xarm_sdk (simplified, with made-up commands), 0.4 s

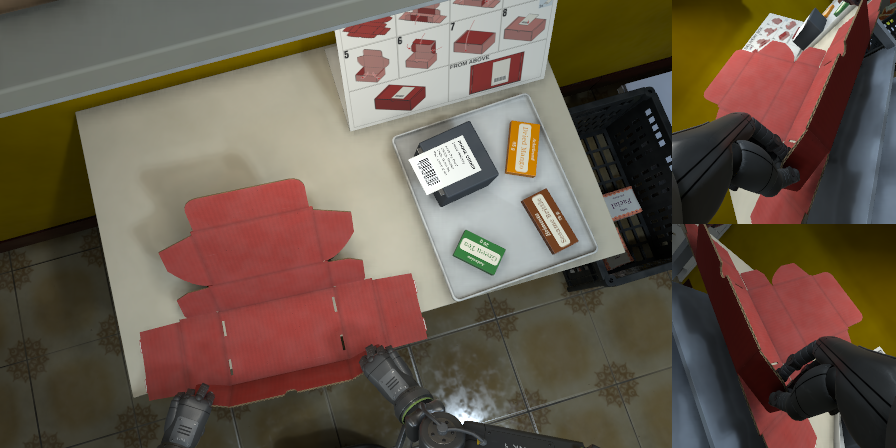R 489 -160 53, 34 0 -94, 80 53 29, 0, tips 13 33 104, 21 45 105, 2 41 104, -8 33 50, -17 33 45. L 489 146 54, 34 0 -94, -79 54 -28, 0, tips 14 -32 104, 20 -44 106, 5 -41 103, -8 -34 49, -18 -34 44. Base. Camera 539 -101 1052, 20 -4 -98, -21 -98 0
right.set_servo_cartesian([488.6, -159.7, 53.4, 162.9, 10.5, 120.6])
right.set_gripper_position(0)
right.move_thumb(13.3, 32.9, 103.9)
right.move_index(20.6, 45.3, 104.7)
right.move_middle(2.4, 40.8, 103.6)
right.move_ring(-7.9, 33.4, 49.7)
right.move_little(-17.5, 32.8, 44.9)
left.set_servo_cartesian([488.5, 146.3, 53.8, -163.2, 10.6, -121.2])
left.set_gripper_position(0)
left.move_thumb(13.7, -32.1, 104.1)
left.move_index(20.1, -44.3, 106.1)
left.move_middle(5.2, -41.0, 102.8)
left.move_ring(-8.1, -33.7, 49.1)
left.move_little(-18.0, -34.1, 44.1)
base.move(0.0, 0.0, 0.0)

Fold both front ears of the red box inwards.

right.set_servo_cartesian([501.9, -151.6, 60.7, 165.9, 14.0, 134.0])
right.move_thumb(15.8, 56.2, 92.3)
right.move_index(17.6, 34.5, 99.3)
right.move_middle(4.1, 32.2, 98.5)
right.move_ring(-8.8, 34.4, 47.8)
right.move_little(-17.4, 33.8, 43.6)
left.set_servo_cartesian([501.5, 138.8, 59.8, -165.9, 14.2, -134.5])
left.move_thumb(15.3, -56.8, 92.1)
left.move_index(15.1, -27.4, 98.5)
left.move_middle(4.2, -35.1, 99.8)
left.move_ring(-8.1, -34.2, 48.2)
left.move_little(-17.9, -34.6, 43.7)
base.move(0.1, 0.1, 0.0)
